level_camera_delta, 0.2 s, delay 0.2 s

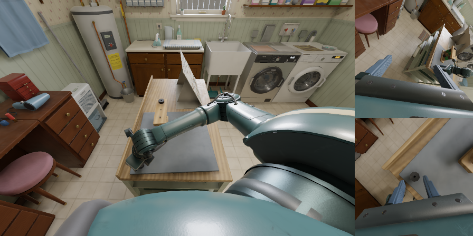R -157 502 255, -29 94 19, 52 0 85, 47. L -523 225 -29, 0 64 77, 89 -35 29, 110. Base. Head -32 44. Camera 572, 0 70 72, 100 0 0

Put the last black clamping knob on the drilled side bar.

R500502499500499500500 L500500500 B500500500 E500500
